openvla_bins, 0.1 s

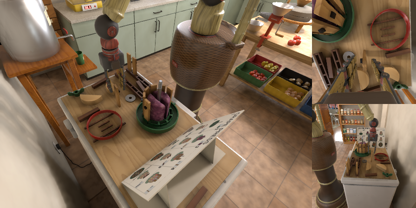R -191 -85 778, -6 68 73, -85 35 -39, 44. Base. Camera 674, 6 -68 -73

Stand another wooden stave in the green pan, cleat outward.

127 128 128 128 128 128 8 128 128 128
